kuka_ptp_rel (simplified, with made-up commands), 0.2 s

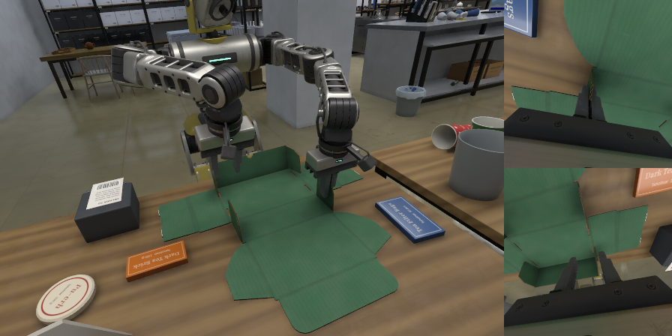R joints 100 11 -107 47 -62 101 -147, 527 -116 138, -31 -1 -95, 3 -100 0, 40. L joints 87 5 -101 32 -79 87 -152, 588 113 42, -11 -1 -99, 2 -100 0, 2. Torso joints 332. Base. Camera 1047 -221 448, -82 26 -51, 35 94 -8

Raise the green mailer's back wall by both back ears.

R: PTP_REL {A1 -0.01, A2 -0.04, A3 0.00, A4 -0.06, A5 0.00, A6 0.01, A7 -0.02}
L: PTP_REL {A1 1.23, A2 4.48, A3 -0.62, A4 9.90, A5 -1.56, A6 -3.40, A7 5.31}
L: GRIP(0.0)
